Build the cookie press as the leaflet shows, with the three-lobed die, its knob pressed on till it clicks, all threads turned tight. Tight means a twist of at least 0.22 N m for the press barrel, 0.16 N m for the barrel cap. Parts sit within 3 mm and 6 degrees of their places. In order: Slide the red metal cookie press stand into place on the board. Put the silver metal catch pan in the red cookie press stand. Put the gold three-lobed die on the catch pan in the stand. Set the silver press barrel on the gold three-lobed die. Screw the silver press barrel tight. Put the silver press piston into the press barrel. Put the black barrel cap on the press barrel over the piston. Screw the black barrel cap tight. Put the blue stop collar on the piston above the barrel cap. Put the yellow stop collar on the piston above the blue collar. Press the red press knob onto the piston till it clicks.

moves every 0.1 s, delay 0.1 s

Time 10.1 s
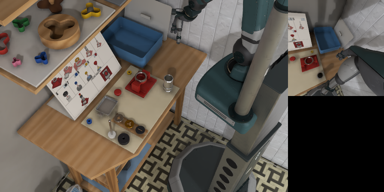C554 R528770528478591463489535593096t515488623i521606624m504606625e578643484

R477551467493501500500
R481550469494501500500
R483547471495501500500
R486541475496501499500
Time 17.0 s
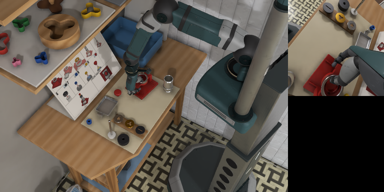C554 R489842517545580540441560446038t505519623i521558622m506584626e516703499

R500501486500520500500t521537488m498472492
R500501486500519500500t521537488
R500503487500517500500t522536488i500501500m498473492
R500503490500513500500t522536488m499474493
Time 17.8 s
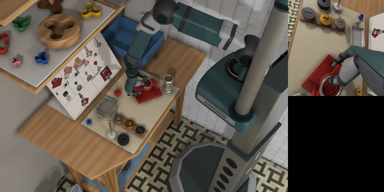C554 R490842511555580524427560468039t505515624i521556622m504581625e516703498

R499502496t501498499i500505500m500506500
R499501497500502500500t506491500i500520503m500513500
Rt511493501i500522504m500508500
Rt514495501i500520503m500502500
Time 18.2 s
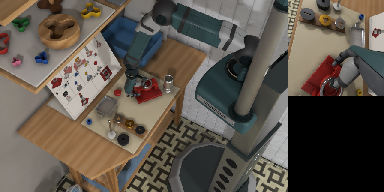C554 R490843510556580523426560469058t504507623i521568623m504590626e515704497

Rt515500501i500511501m500495500
R501490499t515503501i500506500m500493500
R502475499t515504501
R501467499t506505501
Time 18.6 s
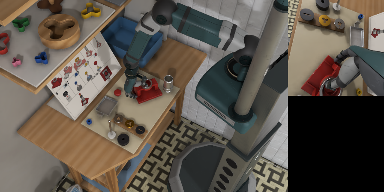C554 R490838510556580523426560469065t521505624i521584625m504586625e517699497

R500467500t496503500
R500477500t493502500
R500490500
Rt497500500
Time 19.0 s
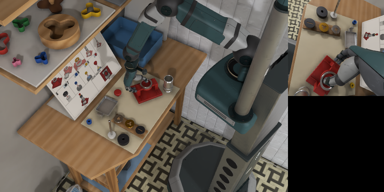C554 R490828510555580523426560470062t516508624i521585625m504585625e520691496

hold
Rt499501500i500499500m500499500
R492499495500496500500t500512500i500488500m500488500
R478497486500490500500t500512500
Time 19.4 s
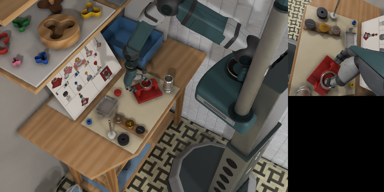C554 R488828509555580524427560468057t515511625i521582625m504583626e519691495

R466496477500485500500t500511500i500488500m500488500
R459495473500482500500t500510500i500490500m500492500
R456494471500481500500t500509500i500495500
R455494471500482500500t500503500i500495500m500495500
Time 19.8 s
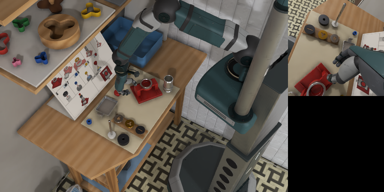C554 R471825499547580537438560450029t515524625i521568625m504569626e514696485

R455493471500482500500t500501500i500499500m500499500
R455493471500482500500t500508498i500493499m500496499
R457494473500484501500t500502500i500499500m500499500
R460495475500486501500t501510498i500493499m500495499
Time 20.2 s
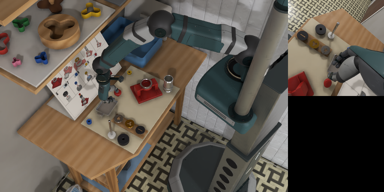C554 R453823488538580547451561437021t515529624i521564625m504566625e510706476

R465496478500488500500t500498500i500502500m501500500
R471496482500490500500m500501500
R481497488500493501500t499495501m500502500
hold
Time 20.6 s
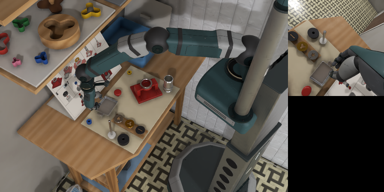C554 R438821479529580553463560429022t515529624i521565625m504566625e508718471

hold
R500500500
hold
R500501500
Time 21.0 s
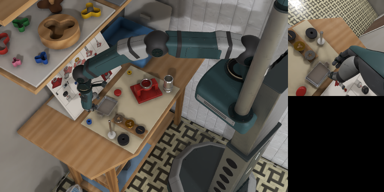C554 R438821479528580553463560429023t515527624i521565625m504566625e508718471

R501505501e500505500
R501513501e500513501
R500521500e500521500
R499524500e500525500
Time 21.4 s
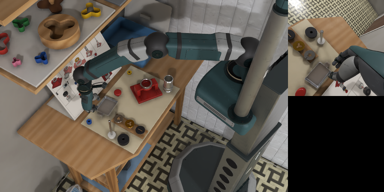C554 R438826479528580553463560429023t515527624i521565625m504566625e508723471

R500525500e500525500
R500521500e500521500
R500514500e500515500
hold
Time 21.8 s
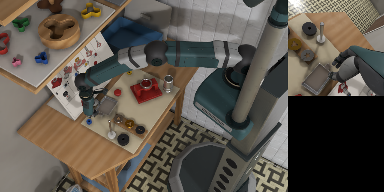C554 R438836479528580553463560429023t515527624i521565625m504566625e508733471

hold
hold
R501501500
hold
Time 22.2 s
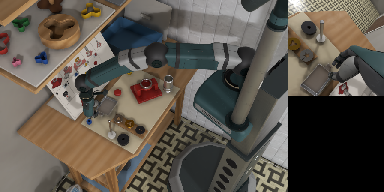C554 R438836479528580553463560429023t515527624i521565625m504566625e508733471

R500503500
R501512500500498500500
R501521500500497500500
R501526500500497500500
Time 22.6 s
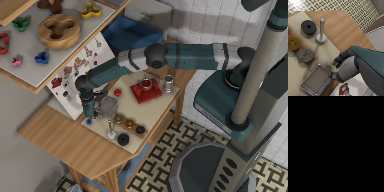C554 R438839479527580554464560429023t515527624i521565625m504566625e507737471

R501526500
R500522500
R500516500
R500509500
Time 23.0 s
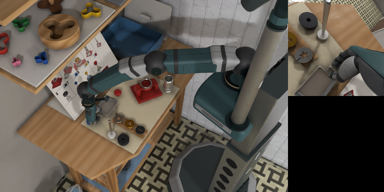C554 R438850479526580554466560428023t515527624i521565625m504566625e508746471

hold
Rm500502501
Rt500505500i500496500m500497501
hold
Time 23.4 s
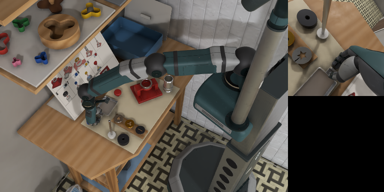C554 R438851478526580554466560428019t515529624i521564625m504563625e508747471

Rt500505500m500497501
Rt500505500i500496500m500496500
Ri500496500m500495500
Rt500505500i500496500m500495500
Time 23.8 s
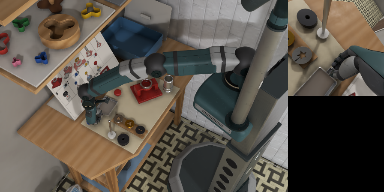C554 R438851479526580554466560428011t515534625i521560625m504559625e508747471

Rt500499500i500496500m500501500
Rt500504498i500499499m500500499
Rt501507498i500499499m500499499
hold
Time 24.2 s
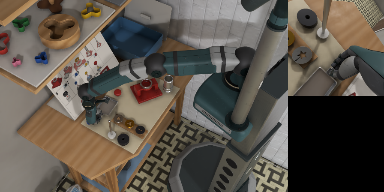C554 R438851479526580554466560428009t515534624i521559625m504558625e508747471

Ri500497500m500498500
Rt500504499i500497499m500497499
Ri500496499
R502496500500499500500
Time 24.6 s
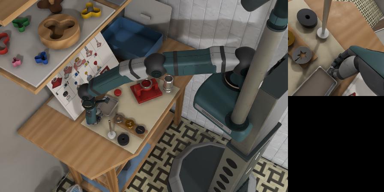C554 R438851479526580554466560428008t515536624i521559625m504558625e508747471

R508484500500497500500
R516473500500495500500
R531474499500491500500
R543480498500487500500
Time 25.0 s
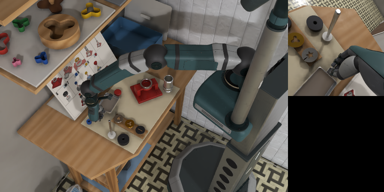C554 R448841479519580557474560425007t515536624i521558625m504558625e508728470

R548483498500485499500
R550484498500485499500
R550485498500485499500
R550486499500485499500
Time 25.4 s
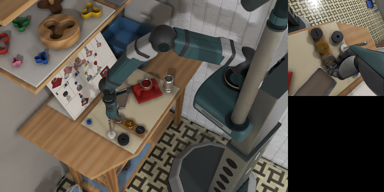C554 R468835478505580560492560421007t515536624i521558625m504557625e515705469

R550490499500486499500
R551494498500487499500
R551499498500488499500
R550504498500489499500
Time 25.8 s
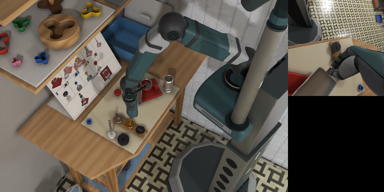C554 R487832477494580560506560420007t515536624i521558625m504557625e522693468

R549508498500490499500
R548511498500491499500
R545512500500491499500
R538512504500492499500
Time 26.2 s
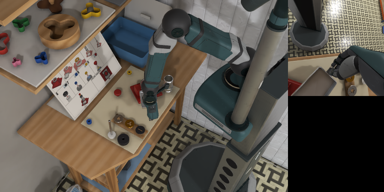C554 R510838476485580558519560423007t515536624i521558625m504557625e523691467

R520511512500495499500
R504509516
R498505511
hold
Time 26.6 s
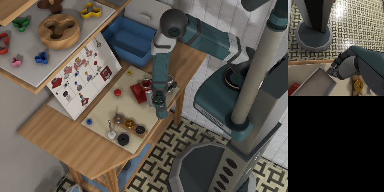C554 R512841481484580558522560423007t515536624i521558625m504557625e521694472

hold
hold
hold
R500502501500499500500
